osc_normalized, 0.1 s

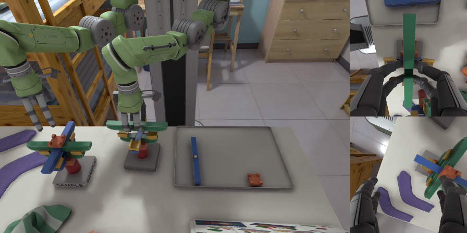R 448 -455 226, 0 0 -100, 92 39 0, 126, tips 18 -74 147, 18 74 147, -18 74 147, -18 -74 147. L 498 -154 186, -1 0 -100, 99 -15 -1, 13, tips 19 14 145, 18 -15 145, -18 -14 145, -18 15 145. Base. Camera 1000 -44 688, -73 3 -69, 6 100 -3

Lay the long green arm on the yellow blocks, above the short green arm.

[0.000, 0.000, 0.000, 0.000, 0.000, 0.000, -1.00, 0.000, 0.000, 0.000, 0.000, 0.000, 0.000, 0.000, 0.000, 0.000, 0.000, 0.000, 0.000, 0.000, 0.000, -0.007, 0.000, -0.009, -0.007, 1.00, 0.000, 0.000, 0.000, 0.000, 0.000, 0.000, 0.000, 0.000, 0.000, 0.000, 0.000, 0.000, 0.000, 0.000, 0.000]
